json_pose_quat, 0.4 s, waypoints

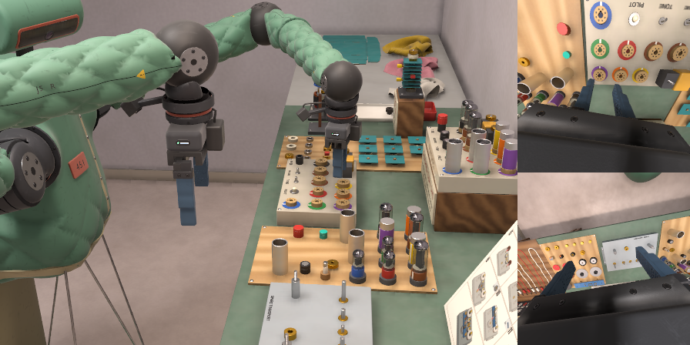R 508 -539 347, 0 0 -100, 0 100 0, 110. L 736 34 127, 0 1 -100, 24 97 1, 34. Base. Camera 676 -1408 793, -8 90 -42, 100 7 -3
{"right": {"position": [0.508, -0.539, 0.347], "rotation": [0.001, 0.000, -1.000, 0.000], "gripper": 0.110}, "left": {"position": [0.736, 0.034, 0.127], "rotation": [0.001, 0.120, 0.993, 0.004], "gripper": 0.034}, "base": [0.000, 0.000, 0.000]}

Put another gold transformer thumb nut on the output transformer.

{"right": {"position": [0.508, -0.540, 0.347], "rotation": [0.001, 0.000, -1.000, -0.001]}, "left": {"position": [0.721, -0.133, 0.125], "rotation": [0.003, -0.085, 0.996, 0.000]}}
